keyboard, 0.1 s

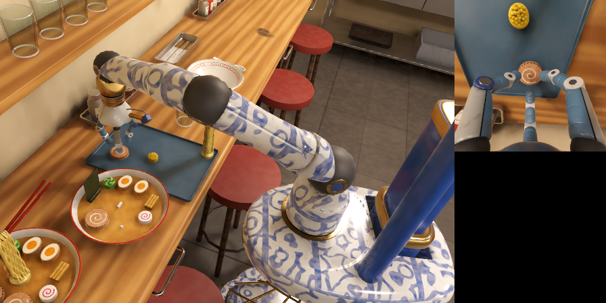R -224 790 829, 1 100 0, -71 1 -70, 36, tips 0 -26 146, 22 13 146, -22 13 146. Base. Camera 1721, 8 69 72, 99 -11 0

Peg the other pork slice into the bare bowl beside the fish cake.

> f1 x1
